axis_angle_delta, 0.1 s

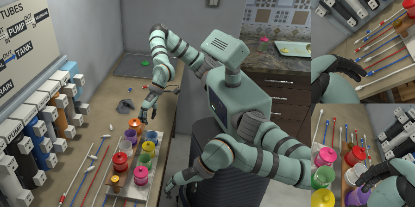R 460 44 1060, 1 5 -100, 87 50 4, 30, tips 12 18 104, 20 61 105, 5 61 106. L 441 406 1058, 0 -1 -100, -100 4 0, 64, tips 13 -1 105, 20 -77 105, 5 -78 105. Base. Camera 631 831 1727, -20 -78 -59, -97 24 0

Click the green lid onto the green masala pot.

right position: -0.4 -0.9 0.2; rotation: 0.91 -0.41 -0.04 0.6; thumb: 0.0 -0.1 0.0; index: 0.0 0.0 0.0; middle: 0.0 0.1 -0.1
left position: -0.4 -0.9 0.6; rotation: 0.92 -0.40 -0.07 0.6; gripper: 6.4; thumb: 0.0 0.0 0.0; index: 0.0 0.0 0.0; middle: 0.0 0.0 0.0
base: -1.7 -3.8 0.0
